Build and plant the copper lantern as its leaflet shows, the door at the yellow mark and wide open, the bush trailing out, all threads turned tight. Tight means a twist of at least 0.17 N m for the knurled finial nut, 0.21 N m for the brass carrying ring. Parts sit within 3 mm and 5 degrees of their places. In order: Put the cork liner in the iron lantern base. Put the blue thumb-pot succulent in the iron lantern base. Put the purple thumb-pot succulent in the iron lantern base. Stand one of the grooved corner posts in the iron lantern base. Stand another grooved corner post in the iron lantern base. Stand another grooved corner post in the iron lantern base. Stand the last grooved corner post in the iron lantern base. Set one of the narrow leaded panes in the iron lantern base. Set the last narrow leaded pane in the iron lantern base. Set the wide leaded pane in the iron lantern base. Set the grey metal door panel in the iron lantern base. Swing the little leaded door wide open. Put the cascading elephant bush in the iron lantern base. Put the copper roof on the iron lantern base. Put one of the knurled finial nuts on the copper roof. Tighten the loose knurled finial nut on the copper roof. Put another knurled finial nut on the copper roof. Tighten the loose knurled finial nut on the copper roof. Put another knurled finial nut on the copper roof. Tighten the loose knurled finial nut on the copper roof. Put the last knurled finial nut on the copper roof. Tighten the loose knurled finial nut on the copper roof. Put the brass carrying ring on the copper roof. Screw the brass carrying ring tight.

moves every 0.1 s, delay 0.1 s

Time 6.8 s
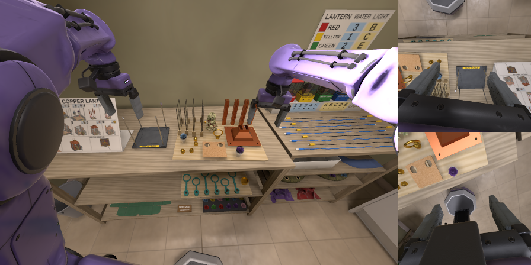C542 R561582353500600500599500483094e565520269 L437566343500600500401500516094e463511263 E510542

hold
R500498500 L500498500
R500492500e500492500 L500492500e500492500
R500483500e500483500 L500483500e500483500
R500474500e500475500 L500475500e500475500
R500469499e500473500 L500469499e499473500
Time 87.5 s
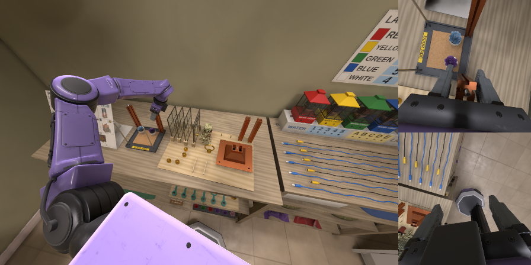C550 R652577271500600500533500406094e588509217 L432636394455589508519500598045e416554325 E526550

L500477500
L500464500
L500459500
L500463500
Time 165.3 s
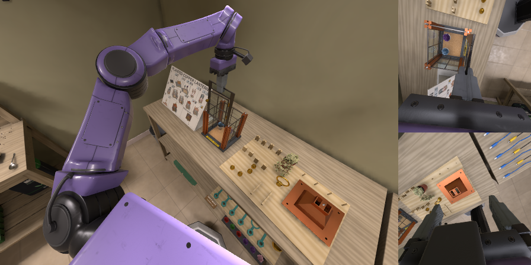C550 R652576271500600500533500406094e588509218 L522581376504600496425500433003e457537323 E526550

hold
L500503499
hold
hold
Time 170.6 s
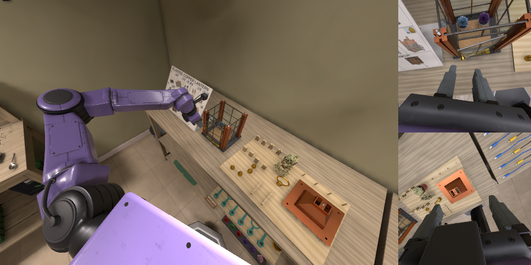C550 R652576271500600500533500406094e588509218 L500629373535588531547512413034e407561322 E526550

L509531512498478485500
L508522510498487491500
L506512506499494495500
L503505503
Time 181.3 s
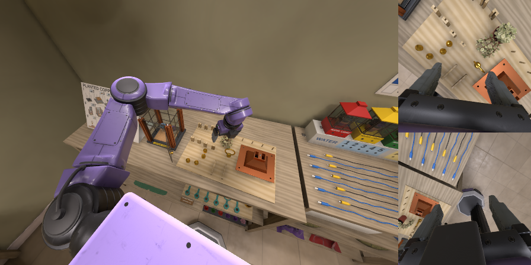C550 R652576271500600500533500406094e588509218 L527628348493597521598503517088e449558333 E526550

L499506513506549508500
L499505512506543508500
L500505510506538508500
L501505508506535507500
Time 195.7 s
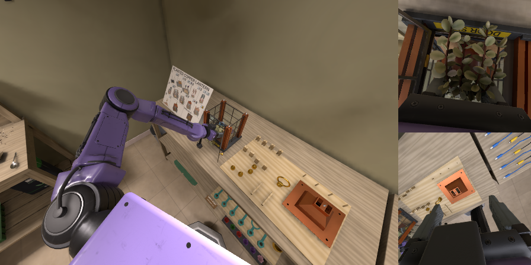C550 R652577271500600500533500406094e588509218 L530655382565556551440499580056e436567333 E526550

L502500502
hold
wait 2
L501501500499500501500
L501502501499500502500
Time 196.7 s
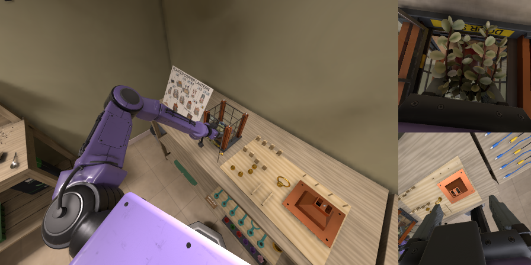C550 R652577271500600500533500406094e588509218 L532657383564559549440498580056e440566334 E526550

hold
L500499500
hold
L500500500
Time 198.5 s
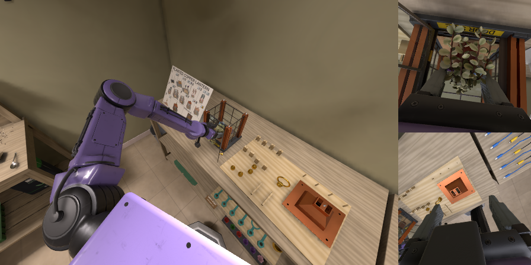C550 R652577271500600500533500406094e588509218 L525651379563560549440499580066e434559332 E526550

L462458457479481491500
L472462454471472487500
L486469454466465485500e483466475
L496474456464462484500
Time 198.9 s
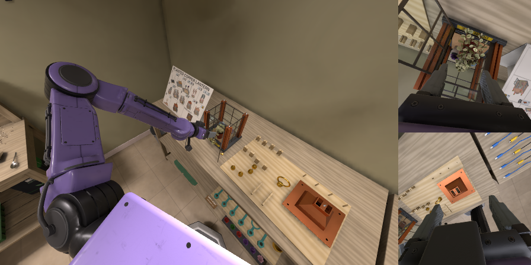C550 R652576271500600500533500406094e588509218 L512636364560564548426520565066e420544322 E526550

L505480458464459484500
L511483461464457484500
L516486464465456484500
L520489467467455485500
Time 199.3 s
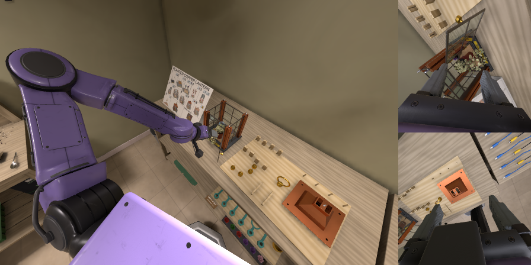C550 R652576271500600500533500406094e588509218 L512628349550574545416553507066e419536317 E526550

L524491471469454486500
L527493475471454487500
L530494480474454487500
L531496484476454488500
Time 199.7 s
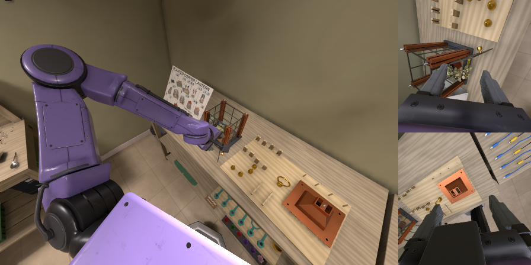C550 R652576271501600500533500406094e588509218 L520624339540582540442557442066e427536320 E526550

L532498489478454488500
L533500493479454489500
L534503499480453490500
L536505503481451490500
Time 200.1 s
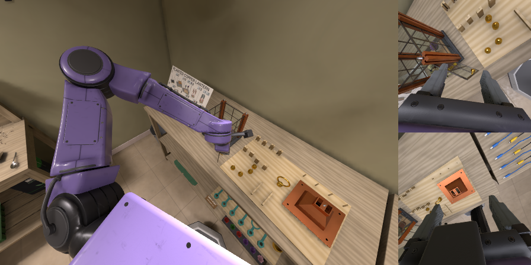C550 R652576271501600500533500406094e588509218 L532623334530588536494539408066e440538325 E526550

L537510509483449491500
L538514513484447491500
L538519518486446492500
L538524522488446492500
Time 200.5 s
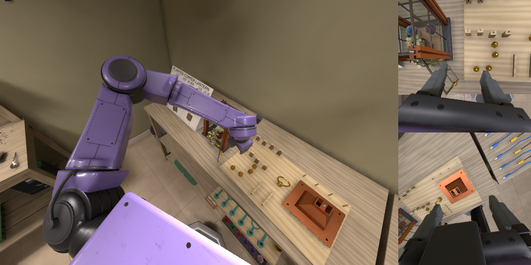C550 R652576271501600500533500406094e588509218 L545626337519593531554516418066e457544327 E526550

L535527523490453494500
L532527523493461495500
L524522518496474497500
L516516513499484498500
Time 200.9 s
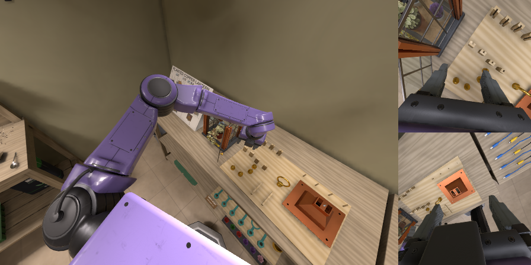C550 R652576271501600500533500406094e588509218 L558635344508596525593502462066e473556326 E526550

L508509507500493499500
hold
hold
hold
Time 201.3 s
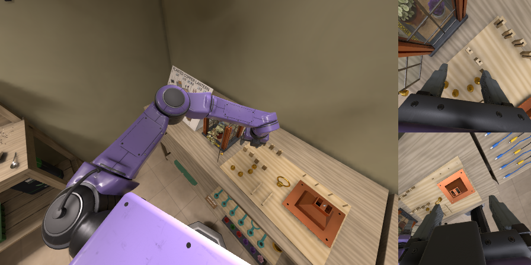C550 R652576271500600500533500406094e588509218 L562640347506597525597500476066e479560325 E526550

hold
hold
hold
B500500495
B500500485
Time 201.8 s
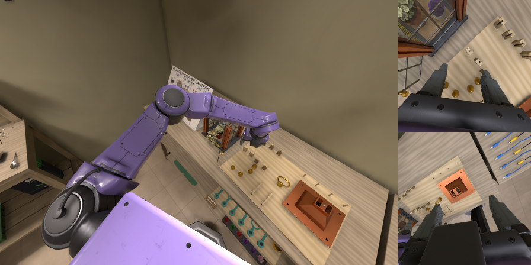C550 R652576271500600500533500406094e588509218 L562640347506597525597500476066e479560325 E526550

B500500471
R501500498 L502499499 B500500458
R502500497 B500500446
R502500497 B500500437
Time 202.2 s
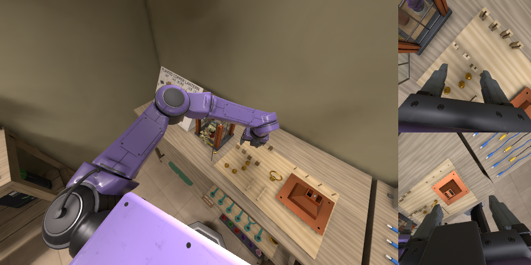C550 R652576271501600500533500406094e588509219 L562640347506597525597500476066e478560324 E526550

B500500430
R500500498 L500500499 B500500425
B500500422
L500500499 B500500422
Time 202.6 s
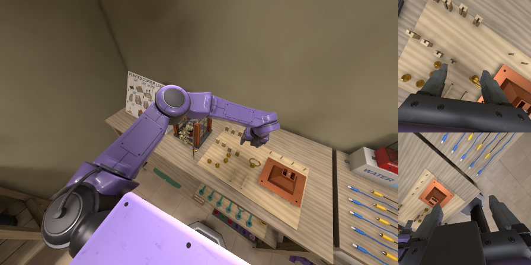C550 R653576270500600500533500406094e588509220 L562640347506597525597500476066e476560324 E526550

B500500423
B500500427
B500500433
B500500442
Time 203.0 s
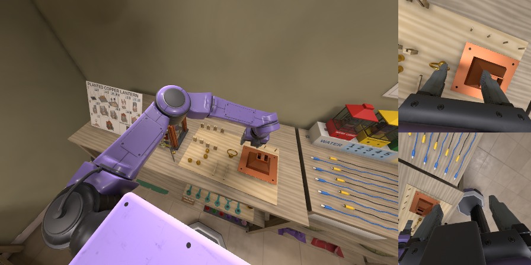C550 R652577270500600500533500406094e588509220 L562640347506597525597500476066e477560324 E526550

R498499501 B500500452
R498499502 L498500501 B500500464
B500500477
L498500502 B500500490
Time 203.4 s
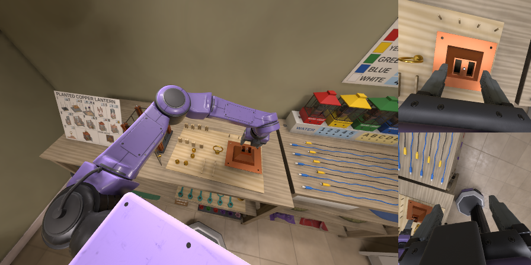C550 R652576270500600500533500406094e588509219 L562640347506597525597500476066e479560325 E526550

R498500503 L498500502
hold
hold
hold
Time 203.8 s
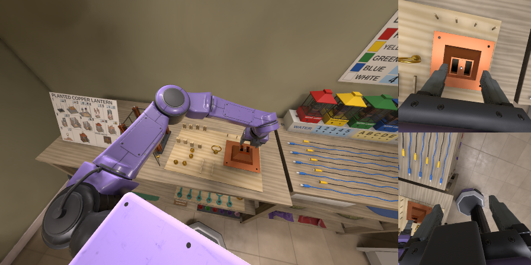C550 R652576271500600500533500406094e588509218 L562640347506597525597500476066e480560325 E526550

hold
L499505500500500500513
L498512501
L497523503500499500500
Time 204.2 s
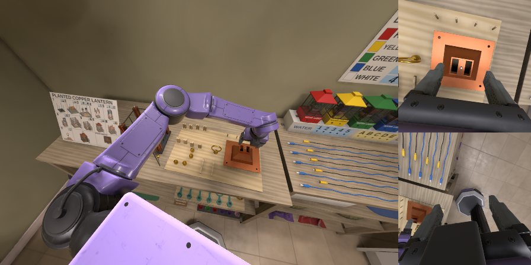C550 R652577271500600500533500406094e588509218 L562641348506597525597500476079e479561325 E526550

L497529504
L497530503
L498527501
L499519500
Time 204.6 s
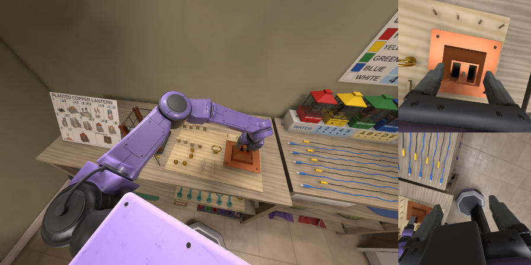C550 R652577271500600500533500406094e588509218 L561650349506597525597500477079e480566325 E526550

L499513500
hold
hold
hold
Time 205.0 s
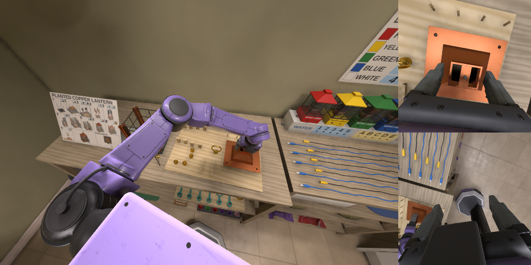C550 R652576271500600500533500406094e588509218 L561655349506597525597500477079e481569326 E526550

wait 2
L500500500500500500460
L500500500500500500460
L500500500500500500460
L500500500500500500490
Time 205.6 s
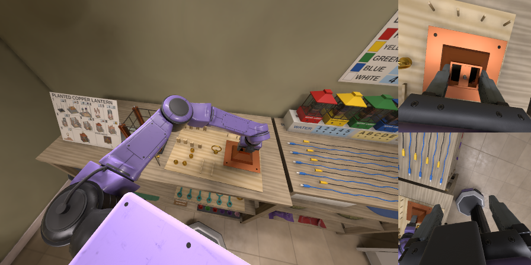C550 R652577271500600500533500406094e588509218 L561655349506597525597500477055e481569326 E526550

L500496500500500500490
L500489500500500500490
L500473500500497500500
L498455501500493500500
L492439505501485500500
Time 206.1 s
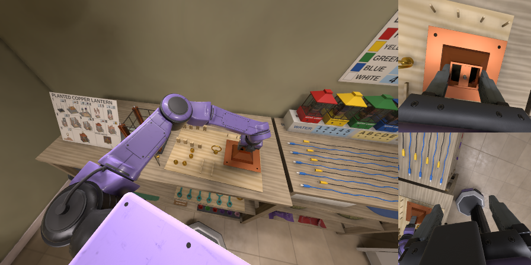C550 R652577271500600500533500406094e588509218 L561652348506597525597500477056e480567325 E526550

L484431510500477500500
L473431515500468500500
L461436521500460500500
L449444523500454500500
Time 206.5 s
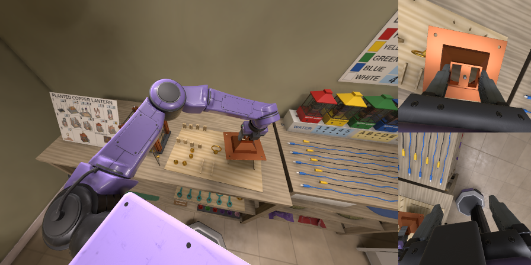C550 R652577271500600500533500406094e588509218 L556629352499597526600500502056e476555325 E526550

L440453523500448500500
L433462520500445500500
L430470517500443500500
L430476514500442500500
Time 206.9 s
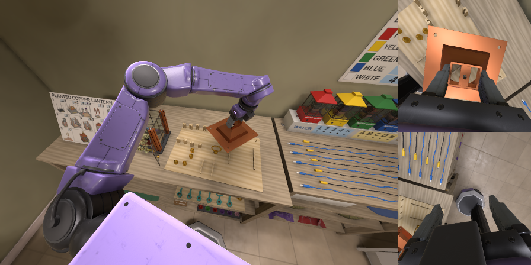C550 R652577271500600500533500406094e588509218 L536612360485597521581500559056e465544325 E526550

L430481513500442501500
L431485511500442501500
L430488509500442501500
L430489508500441500500
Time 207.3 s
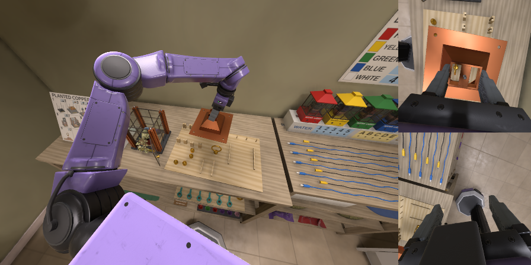C550 R652577271500600500533500406094e588509218 L512605364475597506523500597056e450541326 E526550

L428490508500441500500
L427491507499442500500
L426491507499444500500
L426492507499447500500
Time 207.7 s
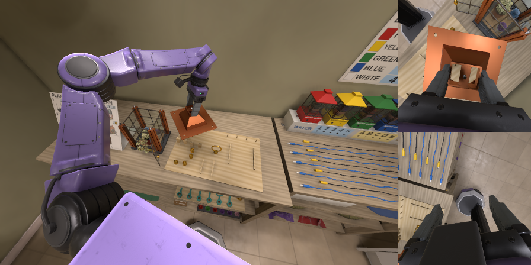C550 R652577271500600500533500406094e588509218 L487601367478597488453500588056e431542325 E526550

L425492508500451501500
L427493508500457501500
L432493508500465501500
L442494507500473500500
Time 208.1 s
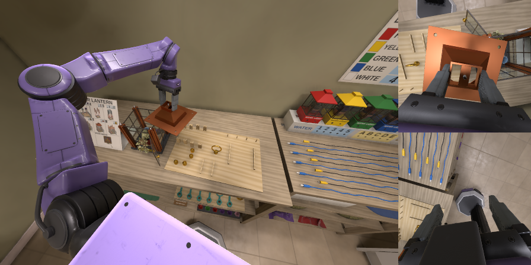C550 R652576271500600500533500406094e588509218 L461599370489597477411500545056e412546319 E526550

L454495506500482500500
L468498505500489500500
L481501503
L491502502500497501500
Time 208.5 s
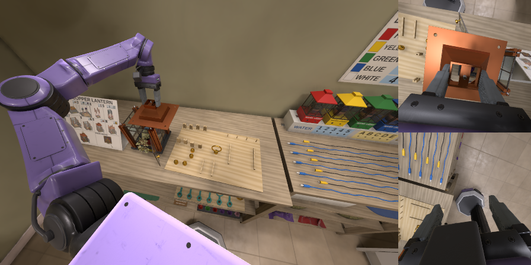C550 R652576271500600500533500406094e588509218 L443597372496597475402501520056e403549314 E526550

L497501500
hold
hold
hold
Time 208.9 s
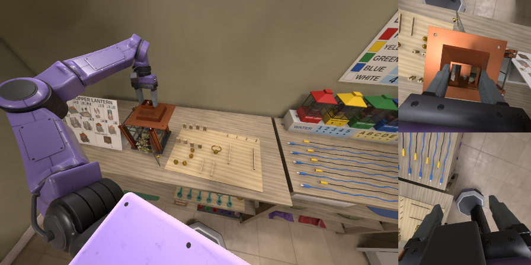C550 R652576271500600500533500406094e588509218 L440598373495597475401500517056e402550313 E526550

hold
hold
L501499500
hold
L501499499
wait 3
L493499502
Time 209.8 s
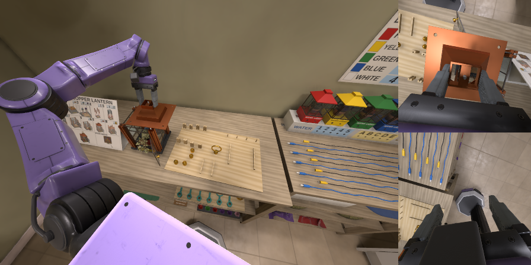C550 R652576271500600500533500406094e588509218 L441598372495597475401500517056e402550313 E526550

L485500504
L471502507499501500500
L461504509
L460505509
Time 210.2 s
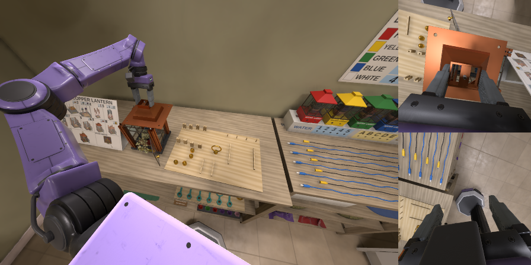C550 R652577271500600500533500406094e588509218 L434599374495597474402500518056e400550313 E526550

L467506508
L480508505
L491508502
L498506500
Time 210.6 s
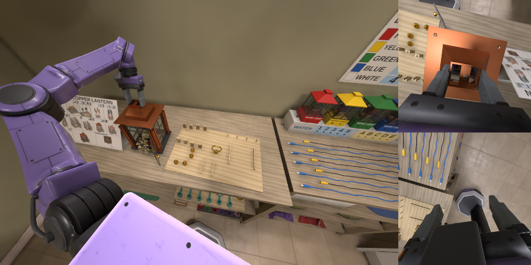C550 R652576271501600500533500406094e588509218 L424602377496596474402500518056e399552312 E526550

hold
hold
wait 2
L501501500
L501503500
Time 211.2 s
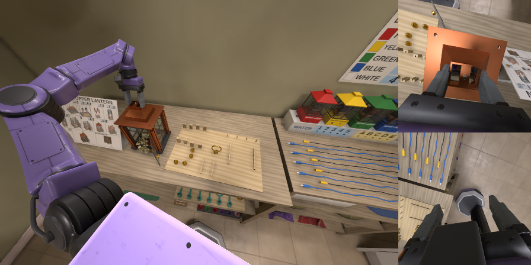C550 R652576271500600500533500406094e588509218 L423603377495596474402500518056e398552312 E526550

L501505499
L500505499
L500505499
L500505500
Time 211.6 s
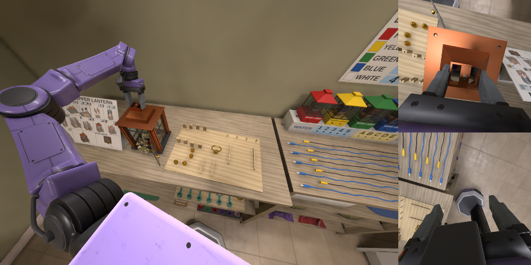C550 R652576271500600500533500406094e588509218 L423605377495596474402500518056e398553312 E526550

L500505500
L500505500
L500505499
L500504499
